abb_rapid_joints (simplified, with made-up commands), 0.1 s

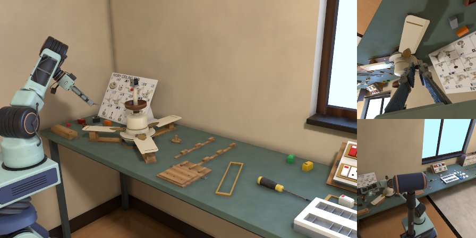R joints -28 52 44 72 -75 87 -70, 548 368 212, 53 -40 -74, 50 86 -11, 11. Torso joints 323. Base. Camera -428 -1174 689, 69 65 -31, 68 -74 -3
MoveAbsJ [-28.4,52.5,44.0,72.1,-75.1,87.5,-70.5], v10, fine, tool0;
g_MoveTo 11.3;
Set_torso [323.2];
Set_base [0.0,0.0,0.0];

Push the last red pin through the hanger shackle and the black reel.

MoveAbsJ [-25.3,47.0,42.2,82.6,-79.5,88.3,-80.8], v500, fine, tool0;
g_MoveTo 7.7;
